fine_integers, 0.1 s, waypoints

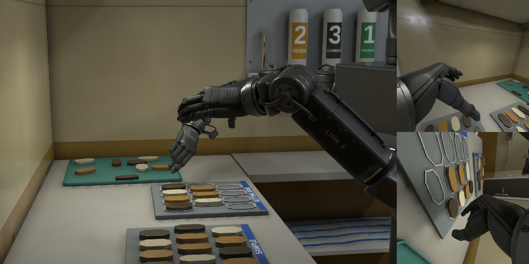R 435 -421 866, 57 -26 -78, 31 95 -9, 23, tips 13 14 105, 12 64 106, 6 36 62, -8 34 55, -19 34 49. L 574 9 1078, -9 -78 -62, -87 36 -33, 81, tips 13 10 103, 18 -89 104, 3 -89 105, -11 -90 102, -24 -88 86. Base. Camera 1124 960 1256, -48 -86 -19, -87 49 0
43463,-42073,86550,3545,24512,-2417,2315,1252,1433,10460,1247,6392,10556,562,3624,6193,-842,3378,5526,-1855,3354,4917,57423,930,107789,11934,-21295,9629,8060,1265,1031,10331,1774,-8899,10427,336,-8948,10526,-1055,-9013,10209,-2362,-8788,8574,0,0,0

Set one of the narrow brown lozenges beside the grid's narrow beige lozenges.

49475,-54271,84520,2986,25065,-1532,2346,1261,1417,10461,1251,6397,10554,563,3626,6204,-843,3379,5534,-1838,3380,4862,57434,929,107780,11923,-21291,9645,8060,1262,1028,10332,1775,-8898,10428,336,-8947,10526,-1057,-9014,10208,-2363,-8787,8575,4,1,-2
